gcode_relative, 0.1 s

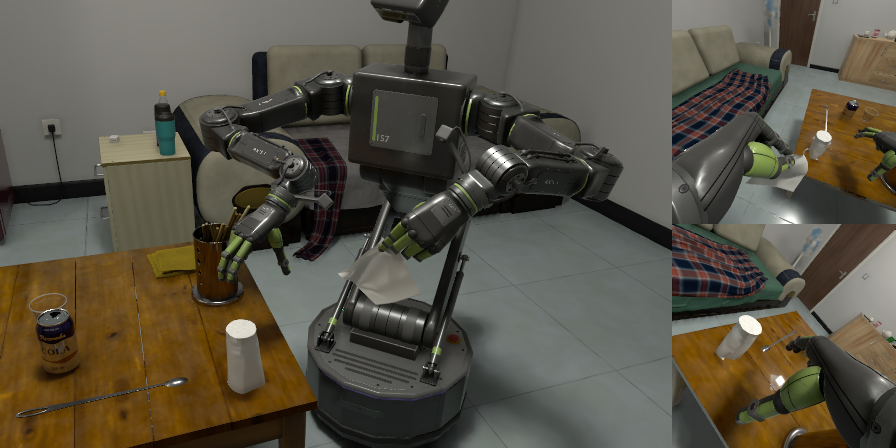R 555 -157 732, 16 -6 -98, 93 -34 17, 96, tips 47 -14 119, 22 112 121, 4 119 122, -11 44 83, -23 42 74. L 603 132 884, -11 -64 -76, -98 18 -1, 0, tips 15 -39 125, 18 -52 126, 6 -45 63, -10 -43 56, -22 -42 51. Camera 1427 360 1323, -84 -33 -43, -39 92 5

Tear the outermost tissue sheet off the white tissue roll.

T1 M100 (thumb) 4.0 0.1 -1.2
T1 M100 (middle) 0.0 1.9 -0.1
T1 M100 (ring) 0.1 0.9 2.6
T1 M100 (little) -0.6 0.7 2.0
T2 G91 G1 X0.0 Y0.0 Z0.0 A0.0 B0.0 C0.0 S0.4
